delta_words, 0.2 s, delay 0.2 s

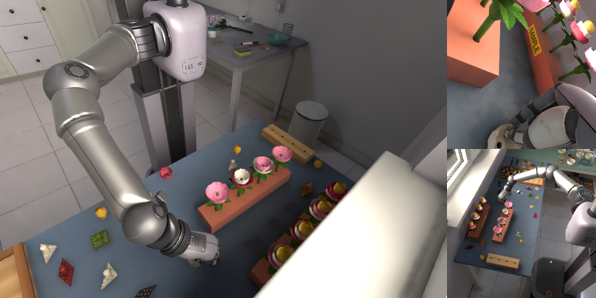R -13 526 188, 0 100 0, 100 0 1, 0, tips 12 32 105, 14 44 105, 6 37 63, -8 34 55. Base. Camera 549, 4 70 71, 100 -6 0

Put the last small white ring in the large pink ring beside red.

R up 17t501503499i501496499m500500497r500500498
